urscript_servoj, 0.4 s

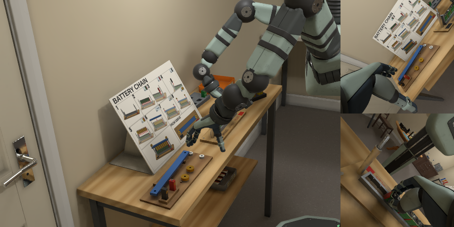R joints 110 -5 10 78 -21 -66 -138, 427 -85 851, -2 1 -100, -97 26 2, 12, tips 12 27 104, 20 51 105, 5 52 105, -9 36 47. L joints 162 31 -43 117 -26 -14 -61, 411 419 995, 0 0 -100, -94 34 0, 81, tips 13 10 103, 18 -89 104, 3 -89 105, -11 -90 102. Torso joints 744. Base. Camera 204 1479 1623, 26 -86 -43, -97 -25 -7
servoj([1.9244, -0.0916, 0.1670, 1.3643, -0.3688, -1.1436, -2.4100]) # right
rq_move(218) # right
set_thumb([0.012, 0.027, 0.104]) # right
set_index([0.020, 0.051, 0.105]) # right
set_middle([0.005, 0.052, 0.105]) # right
set_ring([-0.009, 0.036, 0.047]) # right
servoj([2.8357, 0.5357, -0.7426, 2.0475, -0.4624, -0.2426, -1.0703]) # left
rq_move(0) # left
set_thumb([0.013, 0.010, 0.103]) # left
set_index([0.018, -0.089, 0.104]) # left
set_middle([0.003, -0.089, 0.105]) # left
set_ring([-0.011, -0.090, 0.102]) # left
set_torso([0.744])
set_base([0.000, 0.000, 0.0000])

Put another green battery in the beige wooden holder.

servoj([1.9232, -0.0889, 0.1702, 1.3656, -0.3662, -1.1404, -2.4039]) # right
rq_move(216) # right
set_thumb([0.012, 0.026, 0.104]) # right
set_index([0.019, 0.052, 0.105]) # right
set_base([0.000, 0.000, -0.0003])
